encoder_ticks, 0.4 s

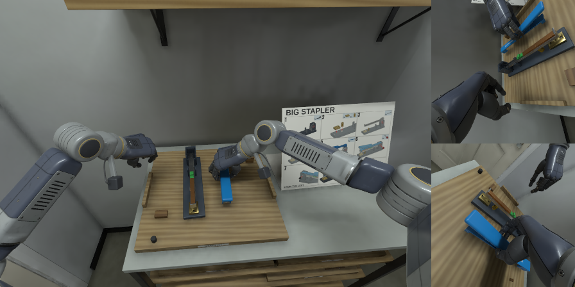R joints 21 80 -90 68 106 -56 -62, 548 19 84, 19 3 -98, -14 99 0, 28, tips 15 26 124, 24 69 126, 6 69 125, -10 42 57, -22 41 52. L joints 68 61 -69 107 61 -72 -31, 520 278 153, 32 27 -91, -64 77 0, 11, tips 15 -29 124, 15 -65 125, 6 -44 74, -10 -40 66, -22 -39 60. Torso joints 561. Base. Camera 118 9 610, 75 7 -66, 10 -100 0
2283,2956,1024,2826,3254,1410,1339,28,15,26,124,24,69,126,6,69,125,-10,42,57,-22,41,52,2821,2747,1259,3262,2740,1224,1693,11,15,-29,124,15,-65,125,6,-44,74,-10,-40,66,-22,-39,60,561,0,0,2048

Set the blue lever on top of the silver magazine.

2235,3025,1061,2833,3284,1360,1401,14,17,49,117,22,55,122,6,57,121,-10,42,56,-21,41,52,2822,2746,1259,3262,2740,1224,1693,11,15,-28,124,15,-65,125,6,-44,74,-10,-40,66,-21,-39,60,561,0,0,2048
